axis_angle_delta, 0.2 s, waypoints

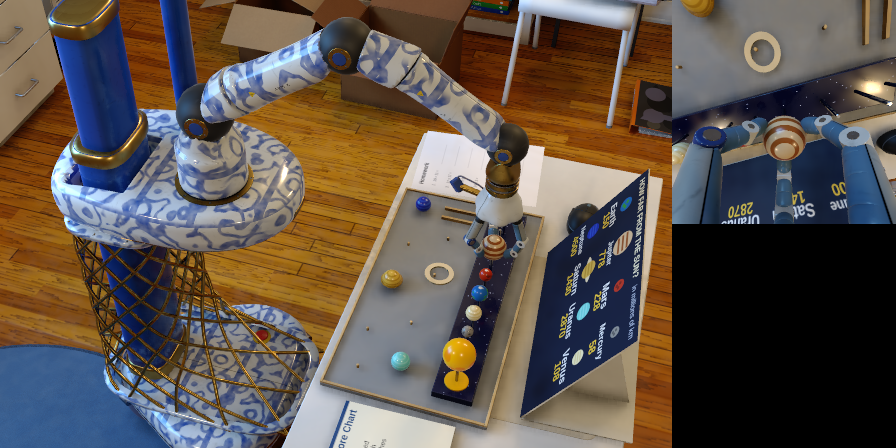R 653 15 117, 0 1 -100, 73 68 0, 43, tips 0 -29 146, 26 15 146, -25 15 146. Camera 782 -1259 1378, -24 68 -69, 95 31 -3

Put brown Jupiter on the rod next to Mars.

position: 0.0 -0.1 -0.6; rotation: 0.08 -0.99 0.06 0.1; gripper: 2.8; thumb: 0.0 1.4 -0.5; index: -1.9 -1.0 -0.8; middle: 1.8 -0.9 -0.7
